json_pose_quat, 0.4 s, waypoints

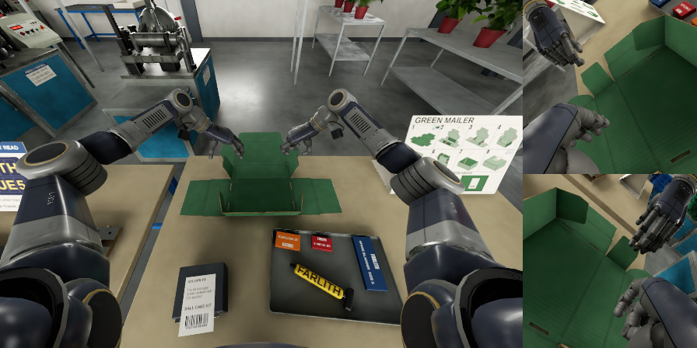R 605 -131 902, 0 0 -100, 1 100 0, 29, tips 16 17 107, 16 77 108, 6 43 74, -9 40 66, -21 39 60. L 599 137 904, 0 0 -100, -6 100 0, 96, tips 16 12 123, 21 -106 124, 4 -103 126, -13 -101 123, -29 -97 106. Base. Head 0 50. Camera 112 0 1378, 64 0 -77, 0 -100 0
{"right": {"position": [0.605, -0.131, 0.902], "rotation": [0.002, 0.007, 1.000, 0.001], "gripper": 0.029, "thumb": [0.016, 0.017, 0.107], "index": [0.016, 0.077, 0.108], "middle": [0.006, 0.043, 0.074], "ring": [-0.009, 0.040, 0.066], "little": [-0.021, 0.039, 0.060]}, "left": {"position": [0.599, 0.137, 0.904], "rotation": [0.000, 0.030, -1.000, 0.000], "gripper": 0.096, "thumb": [0.016, 0.012, 0.123], "index": [0.021, -0.106, 0.124], "middle": [0.004, -0.103, 0.126], "ring": [-0.013, -0.101, 0.123], "little": [-0.029, -0.097, 0.106]}, "base": [0.000, 0.000, 0.000], "head": [0.001, 0.872]}

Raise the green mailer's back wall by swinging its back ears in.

{"right": {"gripper": 0.031, "thumb": [0.017, 0.014, 0.112], "index": [0.016, 0.082, 0.114], "middle": [0.006, 0.044, 0.081], "ring": [-0.010, 0.040, 0.067], "little": [-0.021, 0.039, 0.059]}, "left": {"thumb": [0.015, 0.012, 0.124], "index": [0.021, -0.105, 0.124], "middle": [0.004, -0.106, 0.126], "ring": [-0.013, -0.107, 0.122], "little": [-0.028, -0.104, 0.102]}}
